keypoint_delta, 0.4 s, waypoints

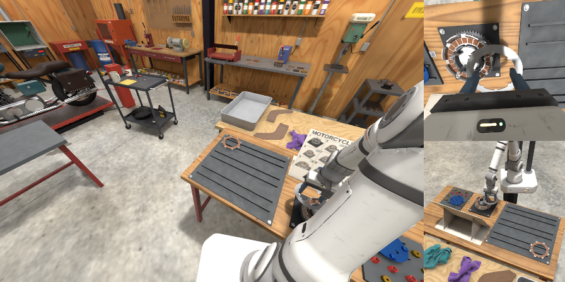R 439 599 301, 0 100 0, -86 0 51, 69. Base. Camera 1584, 0 68 74, 100 0 0

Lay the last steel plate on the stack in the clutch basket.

R555502452504500495498501502 B500500500
